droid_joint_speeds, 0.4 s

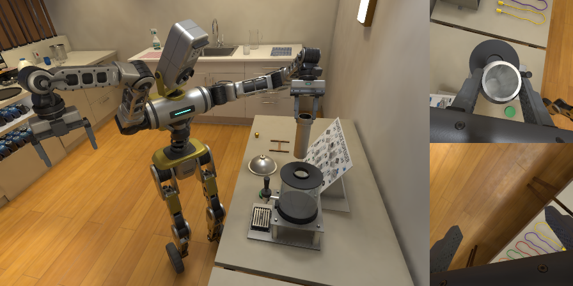R joints 142 -13 97 80 41 103 105, 345 -429 562, 0 0 -100, -10 100 0, 110. L joints 105 58 -69 82 -76 91 -15, 519 294 508, 41 -41 -82, -70 -71 0, 47. Torso joints 467. Base. Camera 1056 -349 941, -74 39 -55, 51 86 -8

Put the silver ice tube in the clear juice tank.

[0.00, 0.00, 0.00, 0.00, 0.00, 0.00, 0.00, 0.00, -0.01, -0.10, -0.02, -0.08, -0.04, -0.03, 0.00, 0.66, 0.000, 0.000, 0.000, 0.000]
